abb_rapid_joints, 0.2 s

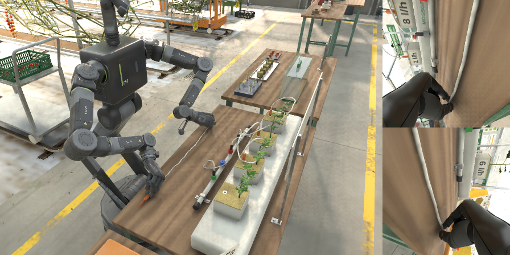R joints 56 51 -101 114 2 -101 62, 390 -348 17, 0 -77 -64, 100 0 0, 0, tips 15 37 125, 16 55 126, 6 44 71, -10 40 63, -21 39 57. L joints 70 28 -117 108 20 -110 78, 398 241 16, -1 77 -64, -100 -2 0, 0, tips 14 -36 125, 16 -54 126, 6 -44 71, -10 -41 63, -22 -40 57. Torso joints 335. Base. Camera 953 -1012 917, -40 73 -56, 88 47 -1
T_ROB_R: MoveAbsJ [56.1,50.8,-101.4,114.1,2.1,-100.7,62.3], vmax, fine, tool0;
T_ROB_R: g_MoveTo 0.0;
T_ROB_R: Set_thumb [14.8,36.6,124.7];
T_ROB_R: Set_index [16.0,54.8,126.5];
T_ROB_R: Set_middle [6.5,43.9,70.7];
T_ROB_R: Set_ring [-9.8,40.5,62.9];
T_ROB_R: Set_little [-21.4,39.2,56.5];
T_ROB_L: MoveAbsJ [69.8,28.3,-117.5,107.7,20.2,-110.3,78.1], vmax, fine, tool0;
T_ROB_L: g_MoveTo 0.0;
T_ROB_L: Set_thumb [14.5,-36.4,124.9];
T_ROB_L: Set_index [16.1,-54.2,126.3];
T_ROB_L: Set_middle [6.5,-43.9,70.5];
T_ROB_L: Set_ring [-10.1,-40.5,63.0];
T_ROB_L: Set_little [-21.8,-39.9,57.1];
Set_torso [334.7];
Set_base [0.0,0.0,0.0];

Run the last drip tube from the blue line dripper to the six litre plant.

T_ROB_R: MoveAbsJ [57.8,52.4,-99.8,117.8,3.9,-102.2,61.6], vmax, fine, tool0;
T_ROB_R: g_MoveTo 0.1;
T_ROB_R: Set_thumb [15.6,47.0,122.0];
T_ROB_R: Set_index [17.5,44.2,123.0];
T_ROB_R: Set_middle [6.5,43.9,69.7];
T_ROB_R: Set_ring [-9.8,40.5,61.9];
T_ROB_R: Set_little [-21.4,40.2,55.6];
T_ROB_L: MoveAbsJ [72.6,29.0,-116.4,111.2,22.8,-111.6,78.8], vmax, fine, tool0;
T_ROB_L: Set_thumb [15.4,-46.3,122.0];
T_ROB_L: Set_index [17.6,-43.7,123.1];
T_ROB_L: Set_middle [6.5,-43.9,69.5];
T_ROB_L: Set_ring [-10.1,-40.6,62.9];
T_ROB_L: Set_little [-20.8,-39.9,56.1];
